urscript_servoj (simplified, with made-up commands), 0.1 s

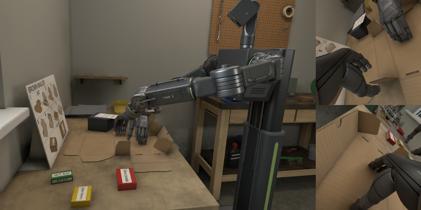R joints 52 29 -70 82 80 -52 -38, 519 -31 813, 1 3 -100, 21 98 3, 81, tips 13 -11 103, 18 88 104, 3 90 105, -11 90 102, -24 88 86. L joints 82 34 -100 69 113 -40 -52, 626 122 895, 15 2 -99, -32 95 -3, 41, tips 12 -13 105, 18 -66 105, 3 -67 105, -10 -67 102, -23 -69 92. Torso joints 733. Base. Camera 716 1017 1221, -23 -95 -21, -97 22 5
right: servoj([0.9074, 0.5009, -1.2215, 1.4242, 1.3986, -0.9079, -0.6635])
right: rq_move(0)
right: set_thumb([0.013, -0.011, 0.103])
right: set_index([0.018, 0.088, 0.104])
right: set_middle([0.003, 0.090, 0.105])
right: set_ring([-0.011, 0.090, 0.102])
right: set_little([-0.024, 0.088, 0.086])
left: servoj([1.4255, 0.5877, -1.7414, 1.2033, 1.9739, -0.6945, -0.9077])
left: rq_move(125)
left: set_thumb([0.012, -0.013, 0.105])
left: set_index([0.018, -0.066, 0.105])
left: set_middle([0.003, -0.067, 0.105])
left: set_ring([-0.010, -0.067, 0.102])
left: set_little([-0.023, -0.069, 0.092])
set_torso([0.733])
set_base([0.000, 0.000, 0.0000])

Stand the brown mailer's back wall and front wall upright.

right: servoj([0.9007, 0.4859, -1.2300, 1.3906, 1.4001, -0.9084, -0.6801])
right: rq_move(27)
right: set_thumb([0.011, -0.006, 0.103])
right: set_index([0.018, 0.089, 0.104])
right: set_middle([0.003, 0.088, 0.106])
right: set_ring([-0.011, 0.090, 0.103])
right: set_little([-0.023, 0.088, 0.086])
left: servoj([1.3610, 0.5069, -1.6135, 0.9721, 2.1231, -0.9187, -1.4913])
left: rq_move(134)
left: set_thumb([0.012, -0.017, 0.104])
left: set_index([0.018, -0.065, 0.105])
left: set_middle([0.003, -0.066, 0.105])
left: set_ring([-0.010, -0.063, 0.102])
left: set_little([-0.023, -0.065, 0.092])
set_torso([0.732])
set_base([0.000, 0.000, -0.0002])
